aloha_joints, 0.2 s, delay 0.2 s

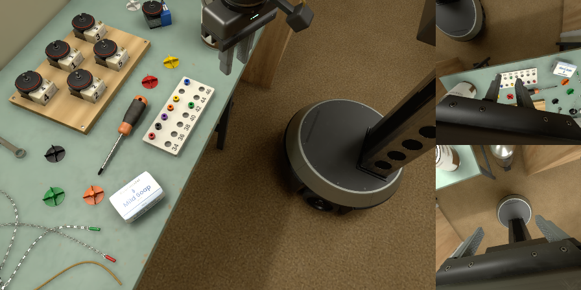R joints 139 1 -87 114 -68 45 -147, 317 17 306, 0 0 -100, 0 -100 0, 110. L joints -22 135 12 106 -60 35 108, 440 497 215, -1 0 -100, 37 93 0, 30. Torso joints 637. Camera 327 840 603, 15 -43 -89, -90 -44 6
[-0.384, 2.363, 0.205, 1.857, -1.056, 0.609, 1.888, 0.27, 2.424, 0.024, -1.526, 1.993, -1.188, 0.784, -2.562, 1.00, 0.637]

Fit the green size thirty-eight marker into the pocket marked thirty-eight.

[-0.550, 2.384, 0.239, 1.767, -0.962, 0.565, 1.574, 0.27, 2.423, 0.024, -1.526, 1.994, -1.187, 0.783, -2.562, 1.00, 0.638]
